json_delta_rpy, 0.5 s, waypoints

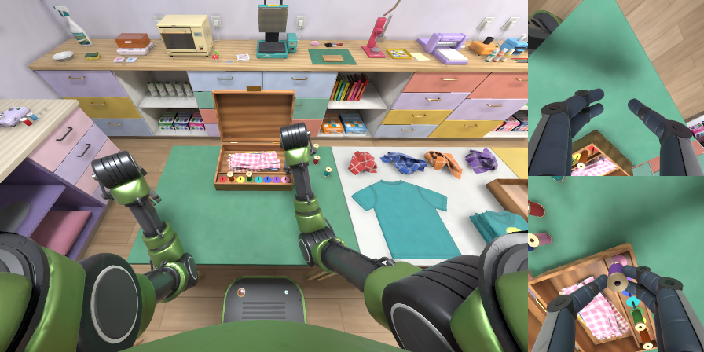R 571 -107 934, -2 0 -100, -97 25 2, 16, tips 0 -17 144, 12 17 146, -12 15 146. L 414 403 962, 0 0 -100, 67 74 0, 33, tips 0 26 145, 12 -25 146, -12 -24 146. Base. Head 0 55. Camera 106 1 1533, 57 0 -82, 0 -100 0

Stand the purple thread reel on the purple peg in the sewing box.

{"right": {"position": {"x": -3.2, "y": 49.7, "z": -18.2}, "rotation": {"roll": 0.2, "pitch": 0.3, "yaw": 9.3}, "grip": 0.01, "thumb": {"thumb_x": 0.0, "thumb_y": 9.7, "thumb_z": -3.7}, "index": {"index_x": 0.0, "index_y": -9.0, "index_z": -3.0}, "middle": {"middle_x": 0.0, "middle_y": -8.0, "middle_z": -2.9}}, "left": {"position": {"x": 0.0, "y": 0.2, "z": -0.1}, "grip": 0.27, "thumb": {"thumb_x": 0.0, "thumb_y": 0.1, "thumb_z": 0.0}, "index": {"index_x": 0.0, "index_y": -0.3, "index_z": -0.1}, "middle": {"middle_x": 0.0, "middle_y": -0.1, "middle_z": -0.1}}, "base": {"forward": 0.1, "left": -0.1, "turn_left": 0.0}, "head": {"pan": 0.0, "tilt": -0.1}}
